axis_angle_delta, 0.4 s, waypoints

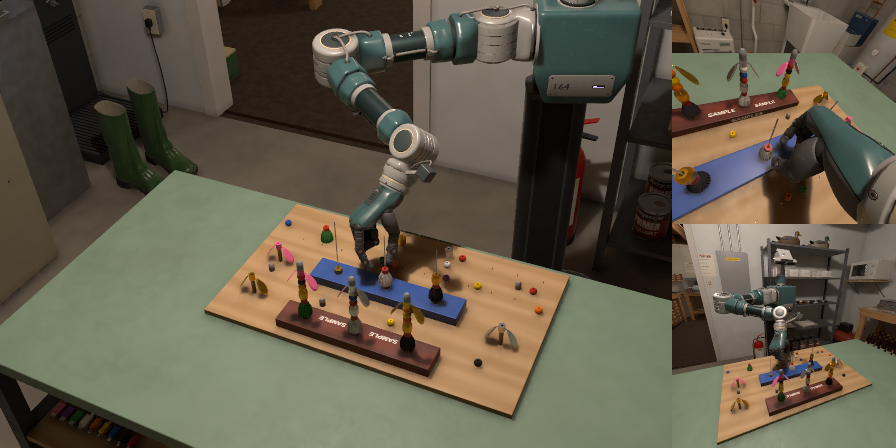R 549 -377 79, 33 15 -93, 42 -91 0, 13, tips 15 27 124, 15 65 125, 7 45 65, -10 42 57, -22 40 53. Base. Camera 1659 -248 1054, -77 -14 -62, -13 99 -6

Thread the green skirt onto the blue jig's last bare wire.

position: -11.6 -10.4 -1.2; rotation: 0.37 -0.93 -0.01 5.4; gripper: 1.5; thumb: 0.0 -0.1 0.0; index: 0.0 0.2 0.0; middle: -0.1 -0.2 0.9; ring: 0.0 -0.2 0.7; little: 0.0 -0.1 0.6
base: 0.0 0.0 0.0
